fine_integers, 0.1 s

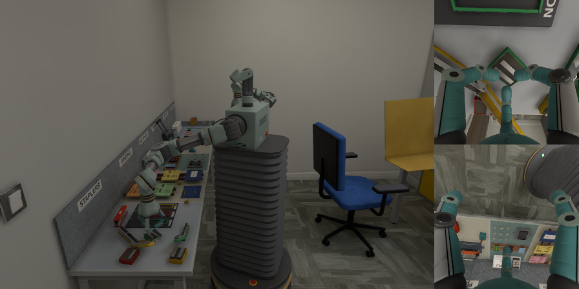R 241 -422 313, 0 0 -100, 0 100 0, 142, tips 0 -82 147, 71 41 147, -71 41 147. L 254 645 47, 0 1 -100, -59 -81 0, 26, tips 0 21 133, 18 -10 132, -18 -11 133. Base. Camera -468 1457 799, 40 -85 -33, -91 -42 -3
24061,-42186,31252,-5,-31394,13,14210,0,-8185,14667,7071,4081,14673,-7071,4080,14674,25427,64496,4673,-29816,9725,65,2600,0,2107,13257,1818,-1033,13204,-1807,-1073,13273,0,0,0

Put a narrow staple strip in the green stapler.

24049,-42179,31245,-6,-31384,14,14210,0,-8180,14669,7068,4080,14675,-7068,4079,14675,24809,64038,3858,-30843,5909,30,2643,0,2117,13260,1845,-1043,13220,-1831,-1119,13210,5,-9,-1
